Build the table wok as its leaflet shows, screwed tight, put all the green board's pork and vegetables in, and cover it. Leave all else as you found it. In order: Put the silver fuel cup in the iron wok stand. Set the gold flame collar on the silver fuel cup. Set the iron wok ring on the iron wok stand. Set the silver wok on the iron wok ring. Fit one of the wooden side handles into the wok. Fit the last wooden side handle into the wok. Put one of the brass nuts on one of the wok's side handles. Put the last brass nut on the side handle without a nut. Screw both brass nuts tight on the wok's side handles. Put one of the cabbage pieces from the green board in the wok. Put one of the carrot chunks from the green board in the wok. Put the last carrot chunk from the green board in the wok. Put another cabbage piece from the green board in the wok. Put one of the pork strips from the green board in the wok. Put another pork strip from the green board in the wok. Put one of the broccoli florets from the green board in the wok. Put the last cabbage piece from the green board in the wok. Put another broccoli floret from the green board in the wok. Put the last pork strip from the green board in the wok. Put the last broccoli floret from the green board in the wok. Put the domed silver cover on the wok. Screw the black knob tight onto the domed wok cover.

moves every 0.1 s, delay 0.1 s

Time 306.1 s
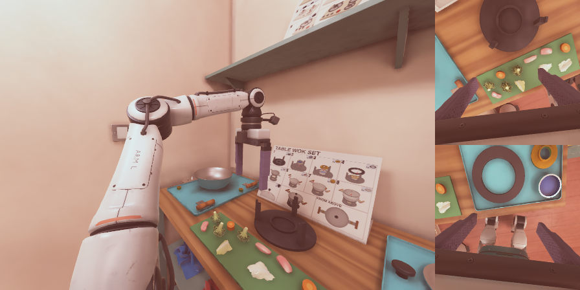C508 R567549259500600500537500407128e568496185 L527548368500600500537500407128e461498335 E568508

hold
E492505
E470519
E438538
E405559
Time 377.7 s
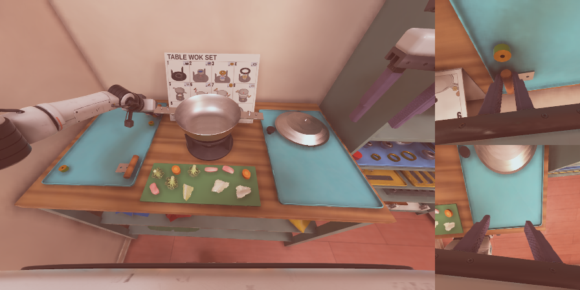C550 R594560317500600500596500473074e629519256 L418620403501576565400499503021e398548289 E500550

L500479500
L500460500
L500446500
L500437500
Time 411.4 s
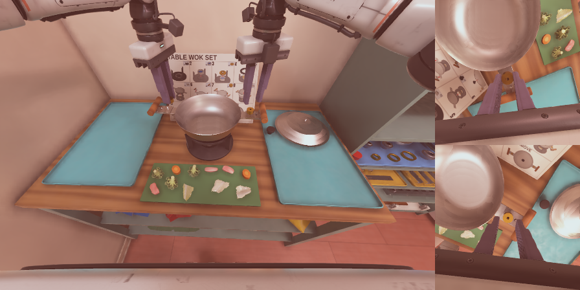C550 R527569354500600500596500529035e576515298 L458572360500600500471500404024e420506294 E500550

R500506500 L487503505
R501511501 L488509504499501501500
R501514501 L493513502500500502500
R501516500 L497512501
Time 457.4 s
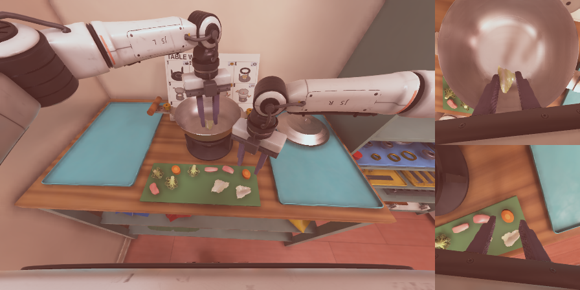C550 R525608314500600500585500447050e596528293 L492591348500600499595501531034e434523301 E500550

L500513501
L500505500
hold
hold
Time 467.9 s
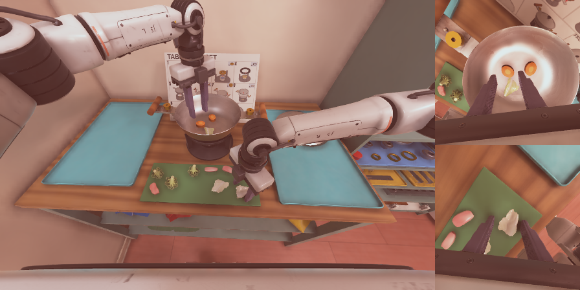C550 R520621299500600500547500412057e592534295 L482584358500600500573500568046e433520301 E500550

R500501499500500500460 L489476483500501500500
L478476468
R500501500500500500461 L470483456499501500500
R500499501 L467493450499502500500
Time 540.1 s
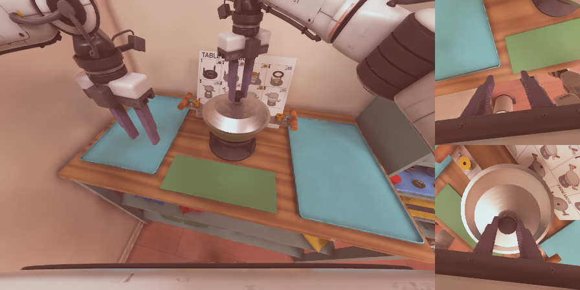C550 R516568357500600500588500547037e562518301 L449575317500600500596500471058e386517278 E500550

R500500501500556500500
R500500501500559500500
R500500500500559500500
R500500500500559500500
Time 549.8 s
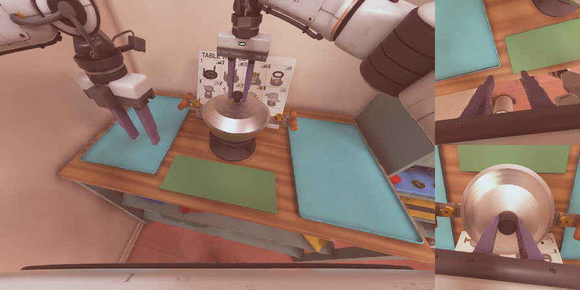C550 R515569357500600500410500543037e562517300 L449575317500600500596500471058e386517278 E500550

R500500500500559499500e498494498
R500500500500559499500
R500500500500559500500
R500500500500559500500
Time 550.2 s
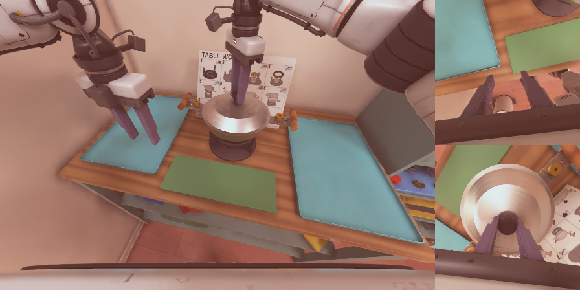C550 R515568357500600500477500597037e562515300 L449575317500600500596500471058e386517278 E500550

R500500500500559500500
R500500500500550500500
R500500500500528500500
hold
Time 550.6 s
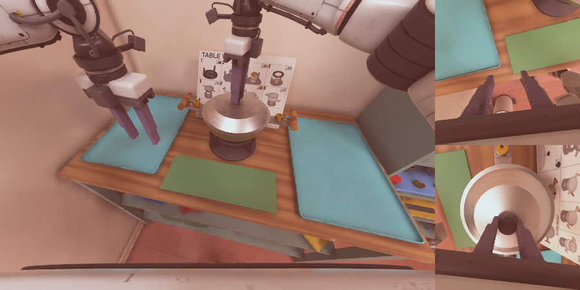C550 R515568357500600500552500586037e562514300 L449575317500600500596500471058e386517278 E500550

hold
R500500500500500500512
hold
hold
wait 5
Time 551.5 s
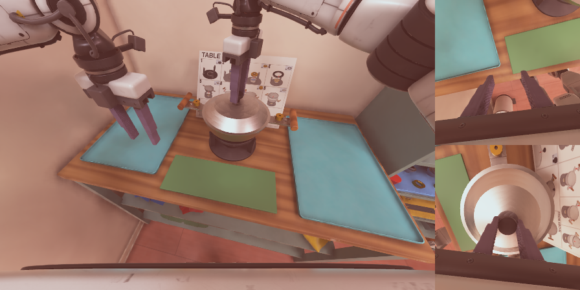C550 R515568357500600500554500584038e562514300 L449575317500600500596500471058e386517278 E500550

R500500500500498500500
R500500500500480500500
R500500500500457500500
R501500500500444500500
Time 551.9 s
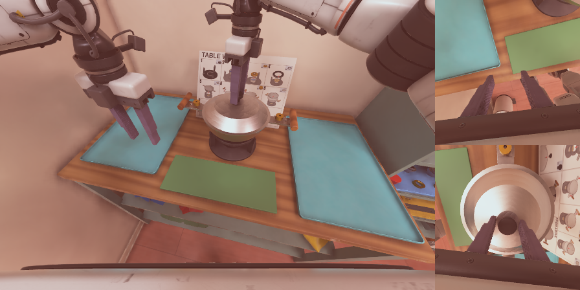C550 R515568357500600500535500594049e562514300 L449575317500600500596500471058e386517278 E500550

R500500500500441500500
R500500500500440500500
R500500500500441500500
R500500500500441500500
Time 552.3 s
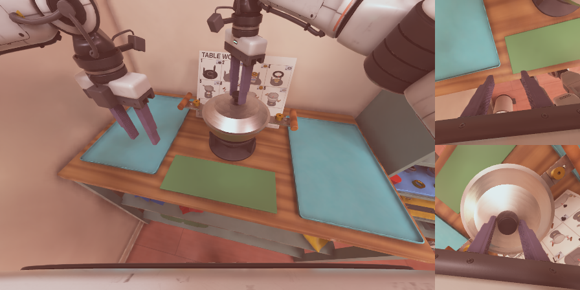C550 R515568357500600500460500591049e562515300 L449575317500600500596500471058e386517278 E500550

R501500500500441500500
R501500500500441500500
R500500500500441500500
R500500500500440500500
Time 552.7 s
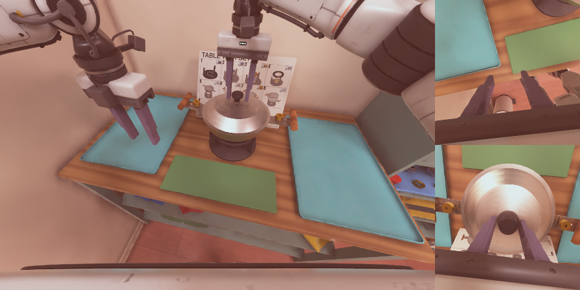C550 R516568357500600500401500516049e563516300 L449575317500600500596500471058e386517278 E500550

R500500500500440500500
R500500500500441500500
R500500500500441500500
R500500500500441500500
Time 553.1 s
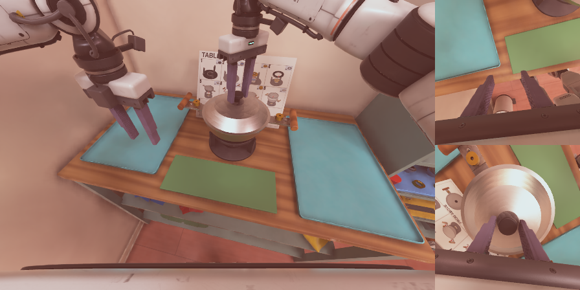C550 R516568357500600500426500433049e562517300 L449575317500600500596500471058e386517278 E500550

R500500500500441500500
R500500500500441500500
R500500500499441500500
R500500500499441500500
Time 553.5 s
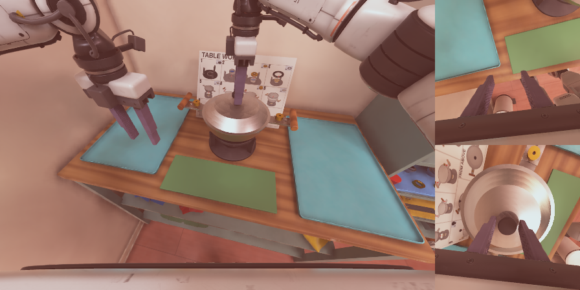C550 R516568357500600500506500400049e563517300 L449575317500600500596500471058e386517278 E500550

R500500500500441500500
R500500500500441500500
R500500500500440500500
R499500500500440500500
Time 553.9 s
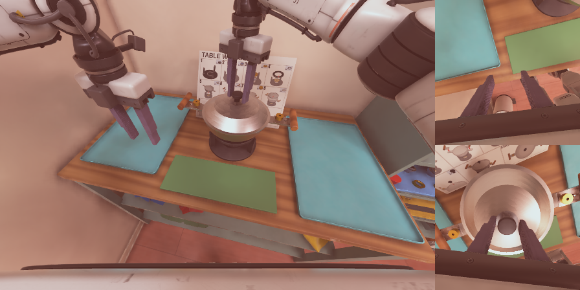C550 R516568357500600500581500442049e562518301 L449575317500600500596500471058e386517278 E500550

R500500500500441500500
R500500500500441500500
R500500500500443500500
R500500500500461500500
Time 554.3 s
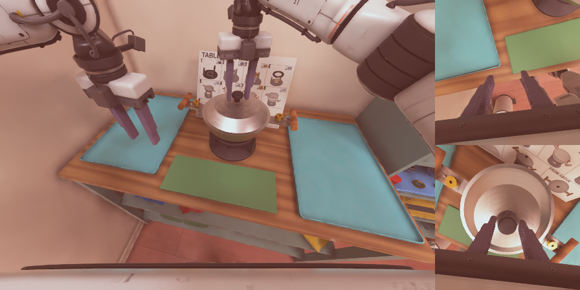C550 R515568357500600500596500527049e563519301 L449575317500600500596500471058e386517278 E500550

R500500500500484500500
hold
hold
R500500500500500499460
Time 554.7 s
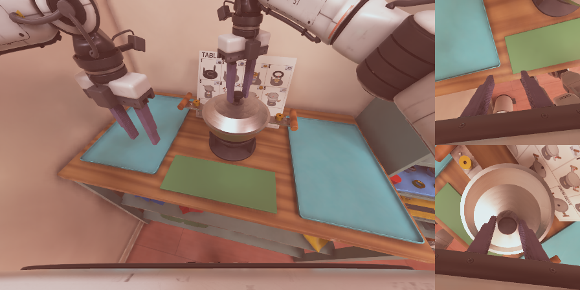C550 R516568357500600500587500549049e563519301 L449575317500600500596500471058e386517278 E500550

R500500500500500499460
R500500500500500500460
hold
hold
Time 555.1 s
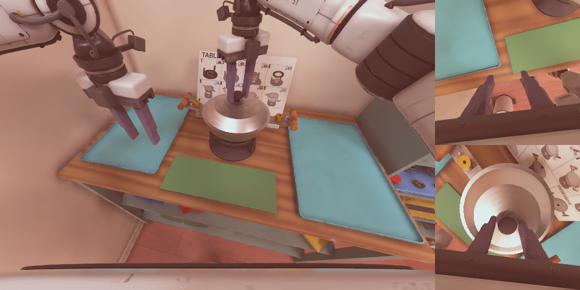C550 R516568357500600500587500549039e562519301 L449575317500600500596500471058e386517278 E500550

R500500500500501500490
R500500500500502500490
R500500500500520500490
R500500500500543500500
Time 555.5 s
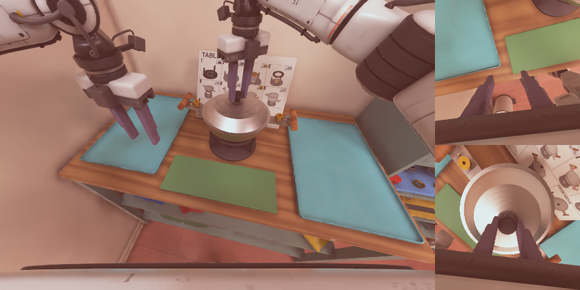C550 R516568357500600500589500545037e562519301 L449575317500600500596500471058e386517278 E500550

R500500500500556500500
R500500500500559500500
R500500500500559500500
R500500500500559500500
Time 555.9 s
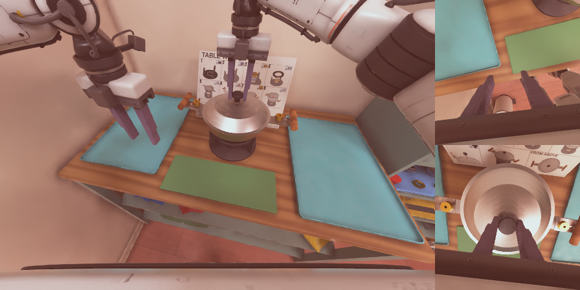C550 R515568357500600500594500465037e562518301 L449575317500600500596500471058e386517278 E500550

R500500500500560500500
R500500500500560500500
R500500500500559500500
R500500500500559500500
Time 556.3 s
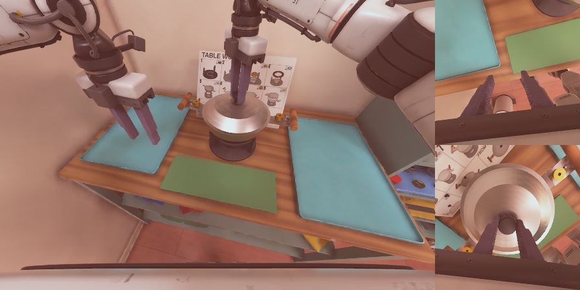C550 R515569357500600500531500405037e562518301 L449575317500600500596500471058e386517278 E500550

R501500500500559499500
R501500500500559499500
R500500500500559500500
R500500500501559500500
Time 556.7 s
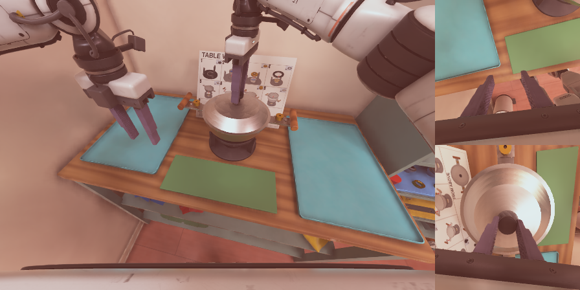C550 R515569357500600500456500410037e562518300 L449575317500600500596500471058e386517278 E500550

R500500500500560500500
R500500500500560500500
R500500500500559499500
R500500500500559499500
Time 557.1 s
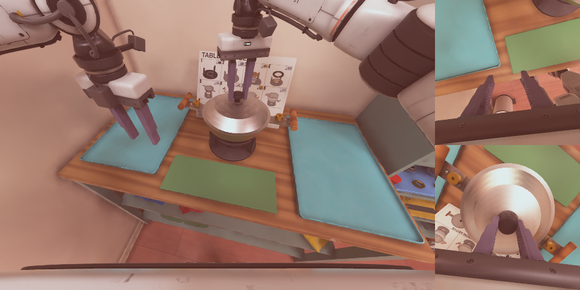C550 R515569357500600500401500489037e562517300 L449575317500600500596500471058e386517278 E500550

R500500500500559499500
R500500500500559499500
R500500500500559499500
R501500500500560499500
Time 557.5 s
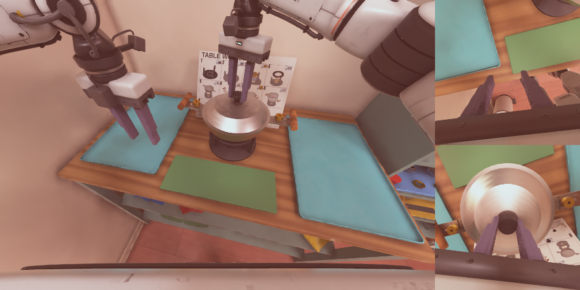C550 R515569357500600500429500570037e562517300 L449575317500600500596500471058e386517278 E500550

R501500500500560499500e500495498
R501500500500559500500
R500500500500559500500
R500500500500558500500
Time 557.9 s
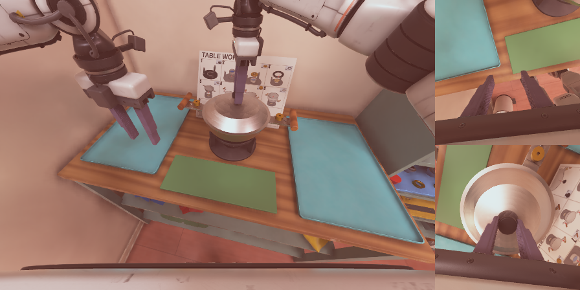C550 R516569357500600500510500600037e563515300 L449575317500600500596500471058e386517278 E500550

R500500500500539500500
R500500500500516500500
hold
hold
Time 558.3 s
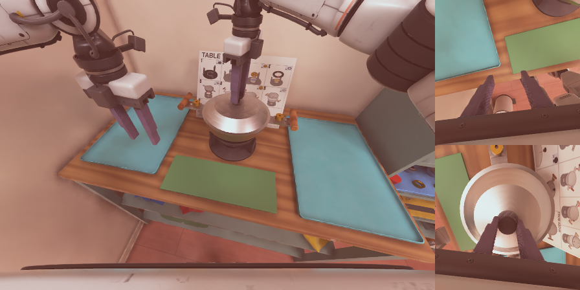C550 R516569357500600500554500584037e563515300 L449575317500600500596500471058e386517278 E500550

R500500500500500500512
hold
hold
hold
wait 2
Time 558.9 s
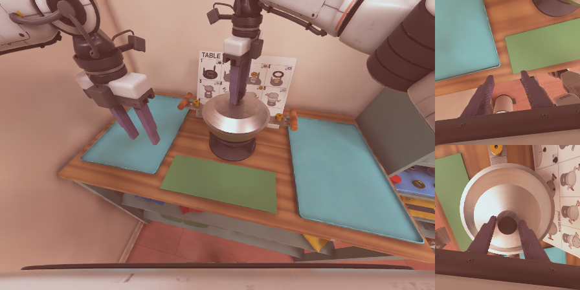C550 R516569357500600500554500584049e563515300 L449575317500600500596500471058e386517278 E500550

R500500500500498500500
R500500500500480500500
R500500500500458500500
R500501500500446500500
R500501500500443500500
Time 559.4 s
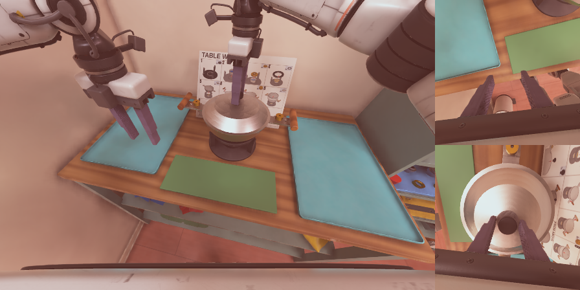C550 R516569357500600500535500594049e563515300 L449575317500600500596500471058e386517278 E500550

R500500500500443500500
R500500500500443500500
R500500500500443499500
R500500500500443499500
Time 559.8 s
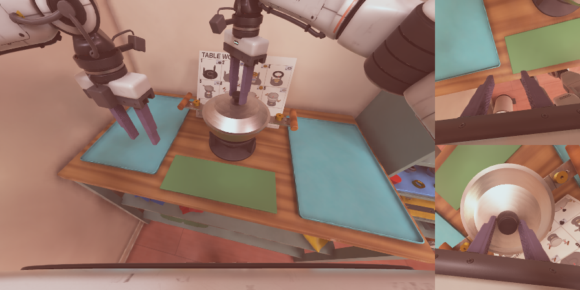C550 R516569357500600500453500588049e563516300 L449575317500600500596500471058e386517278 E500550

R500500500500443500500
R500500500500443501500
R500500500500443500500
R500500500500442500500
